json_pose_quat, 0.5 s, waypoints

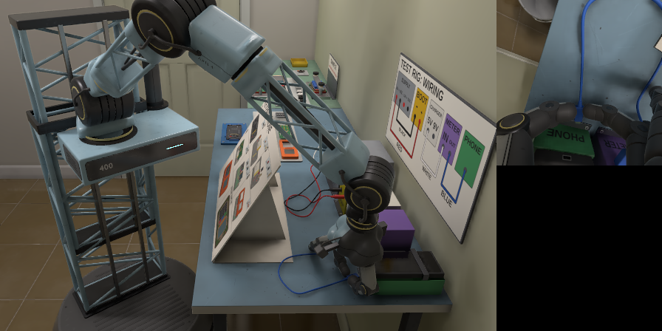R 753 263 5, -11 10 -99, -96 25 14, 7, tips 0 -16 157, 30 111 168, 0 15 161, -30 111 168. Base. Camera 1170 -339 683, -70 53 -49, 60 80 1
{"arm": {"position": [0.753, 0.263, 0.005], "rotation": [0.013, 0.607, -0.791, -0.076], "gripper": 0.007, "thumb": [0.000, -0.016, 0.157], "index": [0.030, 0.111, 0.168], "middle": [0.000, 0.015, 0.161], "ring": [-0.030, 0.111, 0.168]}, "base": [0.000, 0.000, 0.000]}

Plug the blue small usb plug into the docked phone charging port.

{"arm": {"position": [0.752, 0.262, 0.013], "rotation": [0.014, 0.607, -0.791, -0.076], "gripper": 0.000, "thumb": [0.000, -0.014, 0.157], "index": [0.030, 0.108, 0.169], "middle": [0.000, 0.009, 0.158], "ring": [-0.030, 0.107, 0.170]}}
